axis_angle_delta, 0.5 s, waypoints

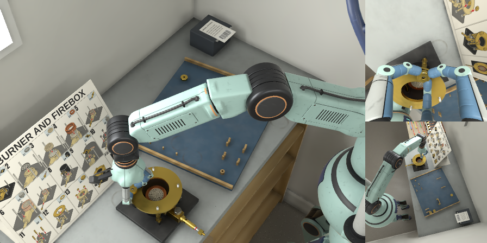R 474 466 94, 0 1 -100, 54 -84 -1, 16, tips 0 -18 132, 10 7 130, -13 11 131. Base. Camera -48 901 1229, 39 -49 -78, -79 -61 0

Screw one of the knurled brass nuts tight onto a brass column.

position: -0.1 0.0 0.0; rotation: -0.63 -0.40 -0.67 0.2; gripper: 2.8; thumb: 0.0 -0.6 0.0; index: 0.5 0.3 0.1; middle: -0.5 0.2 0.0
base: 0.0 0.0 0.0
